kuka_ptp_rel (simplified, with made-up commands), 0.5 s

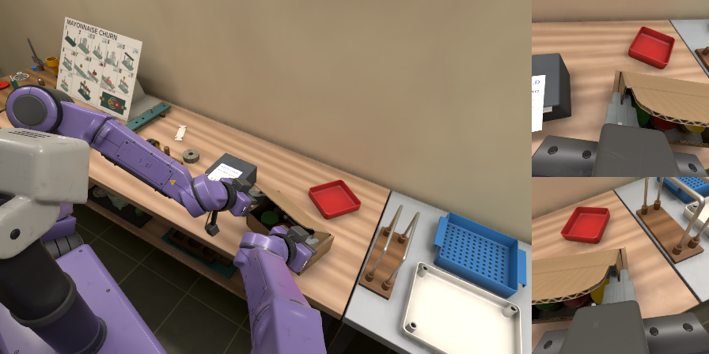R joints 169 15 39 130 -85 -51 120, 503 -96 108, 82 -4 -57, -3 -100 2, 2. L joints 159 27 44 129 -93 -57 114, 515 90 107, 82 -6 -57, -9 -100 -2, 2. Torso joints 575. Base. Camera 95 -294 721, 55 48 -69, 70 -71 6

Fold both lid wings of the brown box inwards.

R: PTP_REL {A1 0.08, A2 0.16, A3 0.04, A4 0.27, A5 -0.39, A6 0.01, A7 0.24}
R: GRIP(17.8)
L: PTP_REL {A1 -0.09, A2 -0.06, A3 0.11, A4 -0.05, A5 0.07, A6 -0.10, A7 0.03}
L: GRIP(3.3)
